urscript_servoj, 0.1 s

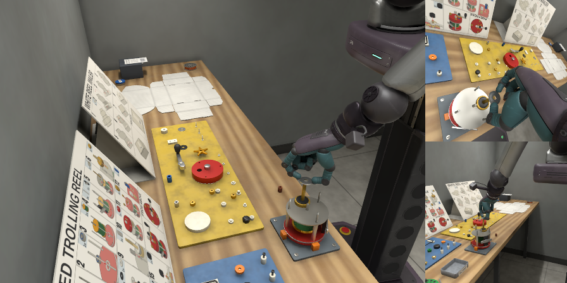R joints -89 69 -36 117 -12 9 122, 352 222 140, 3 4 -100, 80 -60 0, 13, tips 17 26 107, 18 64 108, 7 44 67, -10 41 60, -21 40 54. Torso joints 880. Base. Camera 629 773 614, -11 -84 -53, -99 15 -3
servoj([-1.5618, 1.2068, -0.6293, 2.0380, -0.2175, 0.1657, 2.1349])
rq_move(221)
set_thumb([0.017, 0.026, 0.107])
set_index([0.018, 0.064, 0.108])
set_middle([0.007, 0.044, 0.067])
set_ring([-0.010, 0.041, 0.060])
set_little([-0.021, 0.040, 0.054])
set_torso([0.880])
set_base([0.000, 0.000, 0.0000])

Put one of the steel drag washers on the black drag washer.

servoj([-1.5581, 1.2148, -0.6276, 2.0312, -0.2160, 0.1641, 2.1352])
rq_move(228)
set_thumb([0.016, 0.028, 0.106])
set_index([0.019, 0.060, 0.106])
set_little([-0.021, 0.040, 0.055])
